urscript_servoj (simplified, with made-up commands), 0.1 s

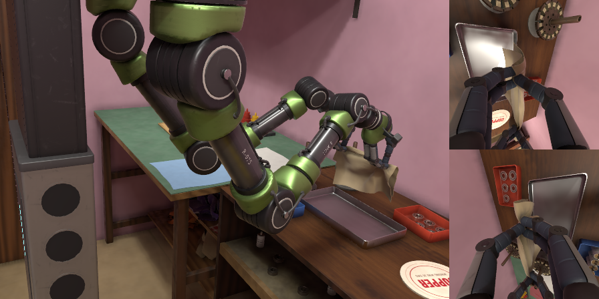R joints -17 29 98 -17 -62 -165, 736 -73 1020, 45 0 -89, -89 0 -45, 0, tips 0 -7 144, 12 3 146, -12 4 146. L joints -15 29 96 -17 -61 -165, 745 86 1019, 45 1 -89, 89 1 45, 0, tips 0 -7 141, 12 -20 145, -12 -17 146. Torso joints 586. Base. Camera -206 -837 1445, 46 82 -35, 88 -47 6
right: servoj([-0.2924, 0.4995, 1.7070, -0.3002, -1.0752, -2.8785])
right: rq_move(255)
right: set_thumb([0.000, -0.007, 0.144])
right: set_index([0.012, 0.003, 0.146])
right: set_middle([-0.012, 0.004, 0.146])
left: servoj([-0.2687, 0.5131, 1.6835, -0.2943, -1.0647, -2.8877])
left: rq_move(255)
left: set_thumb([0.000, -0.007, 0.141])
left: set_index([0.012, -0.020, 0.145])
left: set_middle([-0.012, -0.017, 0.146])
set_torso([0.586])
set_base([0.000, 0.000, 0.0000])

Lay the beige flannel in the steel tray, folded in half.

right: servoj([-0.2753, 0.5364, 1.5684, -0.3041, -0.9600, -2.8542])
right: set_thumb([0.000, 0.010, 0.134])
right: set_index([0.012, -0.011, 0.139])
right: set_middle([-0.012, -0.011, 0.139])
left: servoj([-0.2521, 0.5509, 1.5415, -0.2998, -0.9431, -2.8610])
left: rq_move(254)
left: set_thumb([0.000, -0.018, 0.134])
left: set_index([0.012, -0.011, 0.142])
left: set_middle([-0.012, -0.004, 0.140])
